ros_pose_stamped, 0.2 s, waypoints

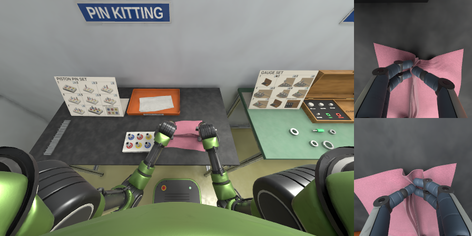R 436 -163 885, 0 0 -100, -99 11 0, 0, tips 0 -3 141, 12 9 144, -12 8 144. L 452 42 884, 0 0 -100, 100 -8 0, 0, tips 0 6 141, 12 -9 144, -12 -8 144. Base. Head 0 57. Camera 102 0 1655, 54 0 -84, 0 -100 0
right_pose: {position: {x: 0.4364, y: -0.1633, z: 0.8848}, orientation: {x: 0.666, y: -0.746, z: 0.002, w: 0.001}}
right_gripper: {position: 0.0000}
right_thumb: {thumb_x: 0.0000, thumb_y: -0.0031, thumb_z: 0.1410}
right_index: {index_x: 0.0115, index_y: 0.0089, index_z: 0.1445}
right_middle: {middle_x: -0.0115, middle_y: 0.0084, middle_z: 0.1442}
left_pose: {position: {x: 0.4518, y: 0.0421, z: 0.8844}, orientation: {x: 0.734, y: 0.679, z: -0.003, w: 0.000}}
left_gripper: {position: 0.0000}
left_thumb: {thumb_x: 0.0000, thumb_y: 0.0059, thumb_z: 0.1411}
left_index: {index_x: 0.0115, index_y: -0.0086, index_z: 0.1443}
left_middle: {middle_x: -0.0115, middle_y: -0.0078, middle_z: 0.1442}
base: {forward: 0.0000, left: 0.0000, turn_left: 0.000}
head: {pan: -0.001, tilt: 1.000}

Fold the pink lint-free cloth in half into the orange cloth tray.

right_pose: {position: {x: 0.4363, y: -0.1635, z: 0.9072}, orientation: {x: 0.666, y: -0.746, z: 0.002, w: 0.001}}
right_thumb: {thumb_x: 0.0000, thumb_y: 0.0118, thumb_z: 0.1329}
right_index: {index_x: 0.0115, index_y: -0.0061, index_z: 0.1375}
right_middle: {middle_x: -0.0115, middle_y: -0.0040, middle_z: 0.1387}
left_pose: {position: {x: 0.4517, y: 0.0419, z: 0.9068}, orientation: {x: 0.734, y: 0.679, z: -0.003, w: 0.000}}
left_thumb: {thumb_x: 0.0000, thumb_y: -0.0091, thumb_z: 0.1331}
left_index: {index_x: 0.0115, index_y: 0.0050, index_z: 0.1380}
left_middle: {middle_x: -0.0115, middle_y: 0.0049, middle_z: 0.1386}
base: {forward: 0.0000, left: 0.0001, turn_left: 0.000}
